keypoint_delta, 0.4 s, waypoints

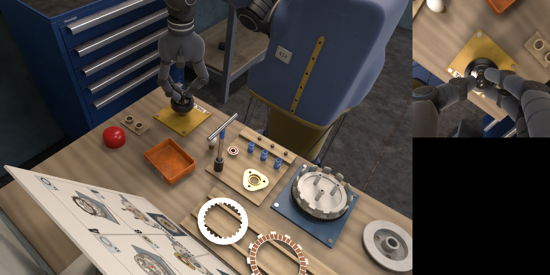R -46 503 626, 0 100 0, -100 0 3, 10, tips 0 -18 175, 15 14 177, -15 14 177. Base. Camera 598, 3 74 67, 100 -4 0

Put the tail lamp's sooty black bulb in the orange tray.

R500474497491499499511500499t500517493i500485494m500486494 B500500500
